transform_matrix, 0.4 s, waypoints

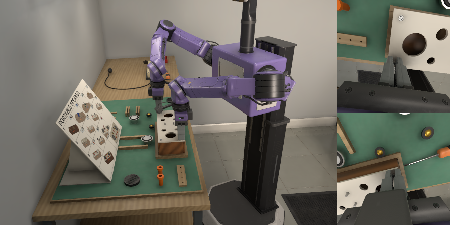R 439 -125 102, 0 0 -100, -42 -91 0, 8. L 446 142 104, 0 0 -100, -38 -93 0, 8. Base. Camera 872 1084 732, -33 -83 -45, -92 39 -4
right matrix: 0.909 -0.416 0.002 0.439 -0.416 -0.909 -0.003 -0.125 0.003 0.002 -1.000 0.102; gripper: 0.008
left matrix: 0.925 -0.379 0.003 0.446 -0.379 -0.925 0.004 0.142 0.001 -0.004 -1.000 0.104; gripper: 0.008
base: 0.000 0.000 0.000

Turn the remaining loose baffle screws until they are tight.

right matrix: 0.735 -0.678 0.003 0.440 -0.678 -0.735 0.004 -0.125 0.000 -0.005 -1.000 0.103; gripper: 0.006
left matrix: 0.765 -0.644 0.002 0.446 -0.644 -0.765 0.004 0.142 -0.001 -0.004 -1.000 0.104; gripper: 0.005
